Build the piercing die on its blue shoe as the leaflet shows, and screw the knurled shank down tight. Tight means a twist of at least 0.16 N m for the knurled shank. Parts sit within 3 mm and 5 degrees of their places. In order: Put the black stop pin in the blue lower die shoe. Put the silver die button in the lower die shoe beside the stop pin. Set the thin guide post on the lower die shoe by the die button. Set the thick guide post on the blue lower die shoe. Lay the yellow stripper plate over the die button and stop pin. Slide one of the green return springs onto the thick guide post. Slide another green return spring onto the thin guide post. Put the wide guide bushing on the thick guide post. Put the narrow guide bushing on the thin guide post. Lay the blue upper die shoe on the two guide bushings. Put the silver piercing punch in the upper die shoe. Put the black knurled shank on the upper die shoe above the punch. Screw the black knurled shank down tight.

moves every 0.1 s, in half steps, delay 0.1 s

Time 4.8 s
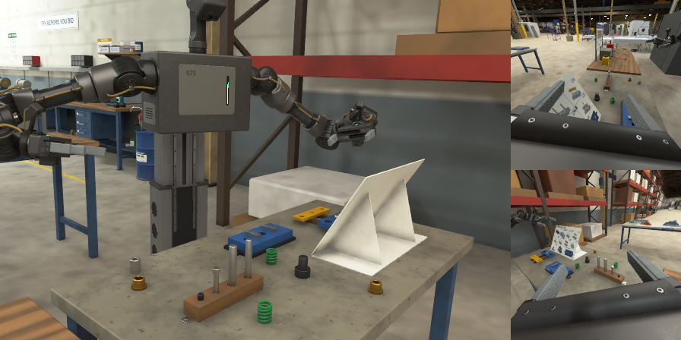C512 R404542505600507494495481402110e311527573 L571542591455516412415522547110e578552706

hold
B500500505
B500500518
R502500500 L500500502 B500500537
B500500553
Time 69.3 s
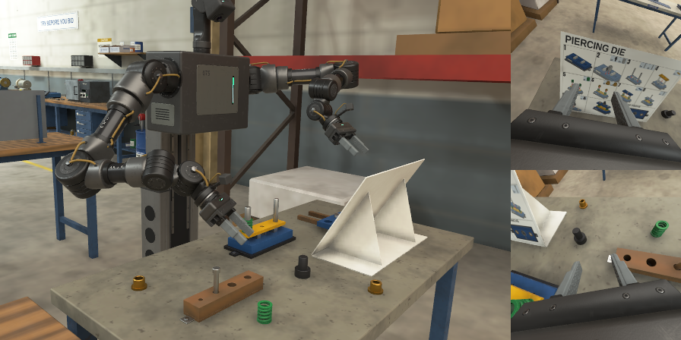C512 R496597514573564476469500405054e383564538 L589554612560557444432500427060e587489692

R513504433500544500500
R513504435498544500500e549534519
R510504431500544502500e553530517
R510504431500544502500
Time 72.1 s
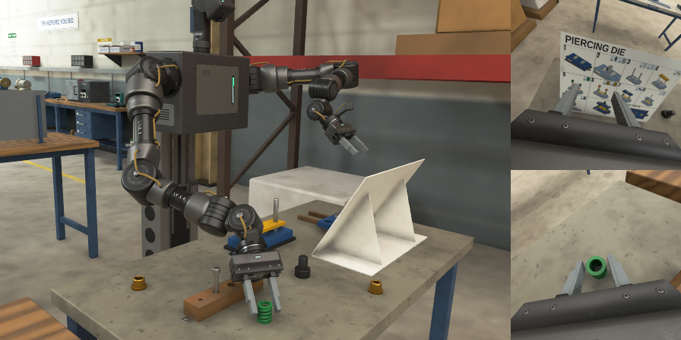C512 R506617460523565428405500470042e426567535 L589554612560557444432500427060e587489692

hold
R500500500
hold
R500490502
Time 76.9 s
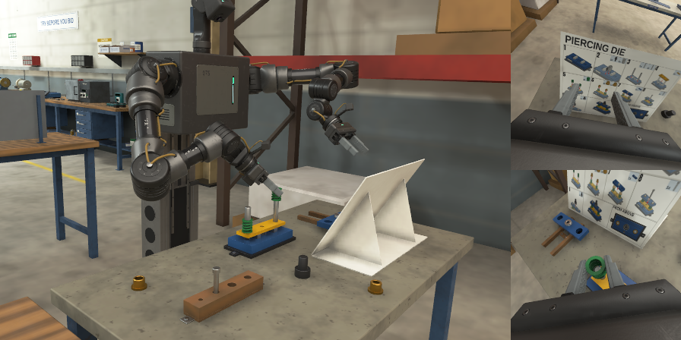C512 R520585586574566512516500401031e430562531 L589554612560557444432500427060e587489692

hold
hold
R500500500
hold
Re488500509 L500502500e502500502
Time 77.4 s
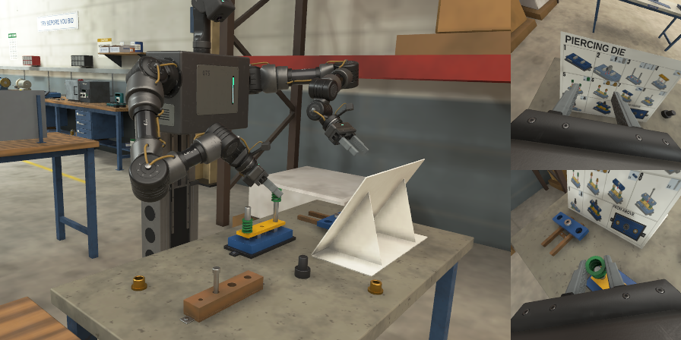C512 R520585586574566512516500401031e429563532 L589554612560557444432500427060e587489692

R500500502e477500515 Le502500506
Re463500526 Le502500508
Re456500532 Le503502512
R498500500e452498537 Le503502516
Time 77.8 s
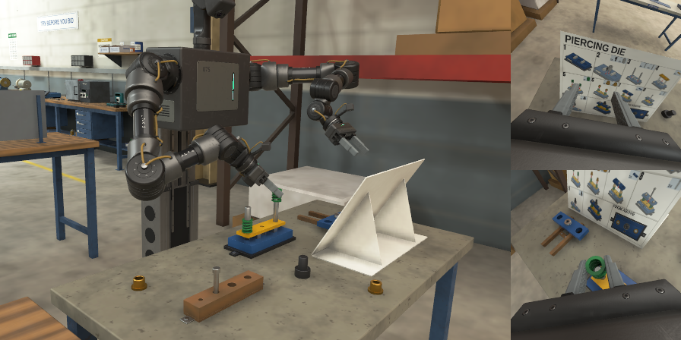C512 R520585586574566512516500401031e426563534 L589555612560558444432500427060e587489693

Re452494539 Le503502518
Re454490538 Le501500522
Re460484536 Le499500524
Re466482532 Le499498524
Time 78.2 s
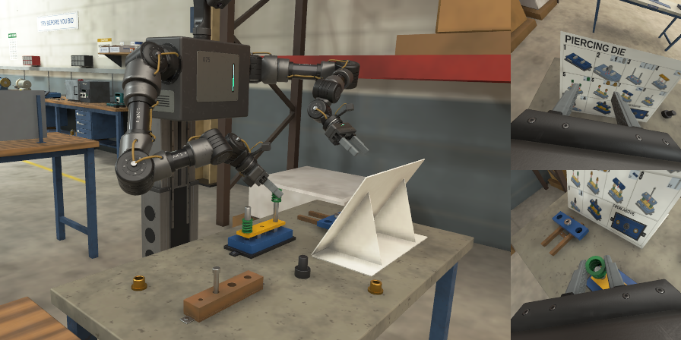C512 R520585586574566512516500401031e418562540 L589555612560558445432500427060e588489695

R500498500e473482525 L498498500e499498522
Re481484521 Le499496518
hold
Re492494508 Le498496508
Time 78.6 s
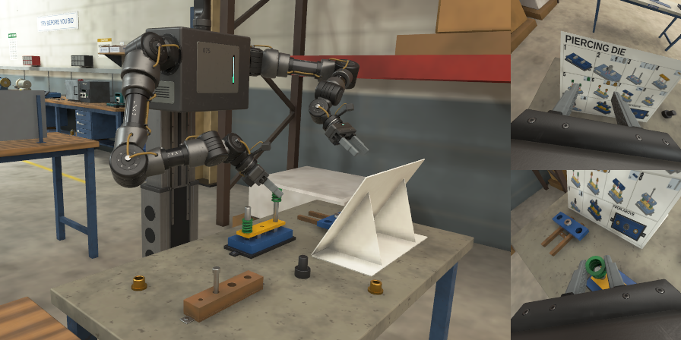C512 R520585586574566512516500401031e412558545 L589555612560558445432500427060e588489699

hold
hold
hold
hold
R498510500 L500498500
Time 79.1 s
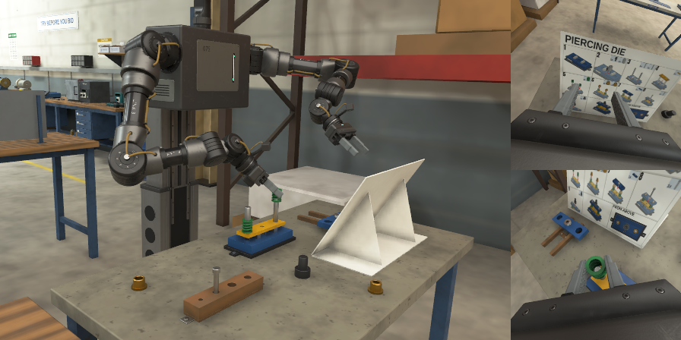C512 R520585586574566512516500401031e411557546 L589555612560558444432500427060e588488700

R498524500
R498546500
R500560500500500500500
R498564500
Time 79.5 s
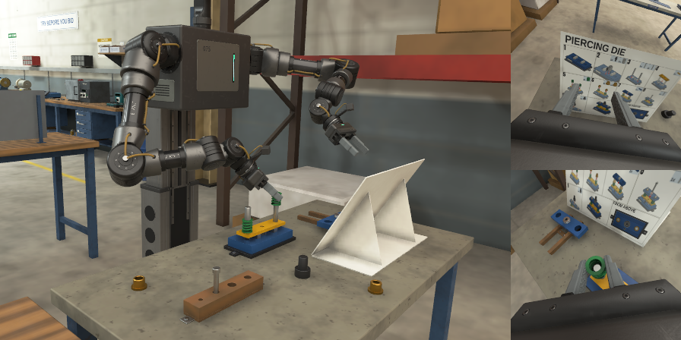C512 R519588586574566512516500401031e409559549 L589555612560558444432500427060e588488700

R500554500
R498542500
R500528500500500500513
R498516500
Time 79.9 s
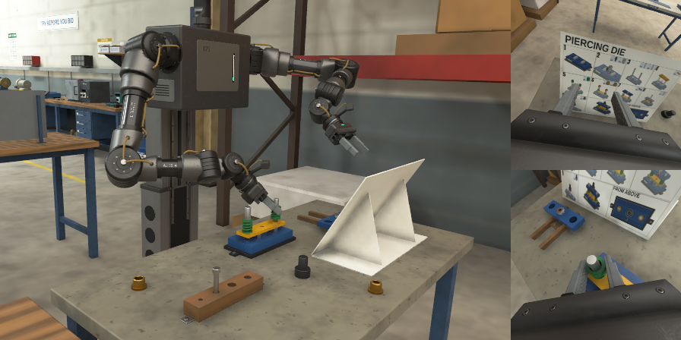C512 R520600586574566513517500401031e406561553 L589555612560558444432500427060e588488700

hold
hold
R498498500
R486488497
